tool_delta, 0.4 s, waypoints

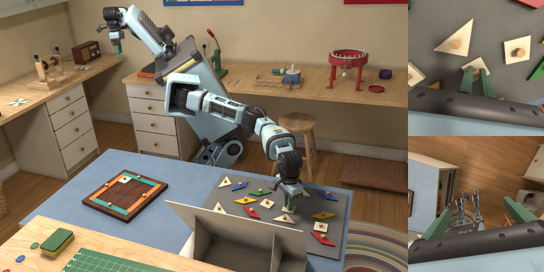R -505 524 1954, 0 100 0, -11 0 99, 110. L 252 940 1108, 0 100 0, -38 0 93, 14. Base. Camera 971, -4 48 88, 100 8 0

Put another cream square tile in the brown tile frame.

R500500500 L502502479500500500487
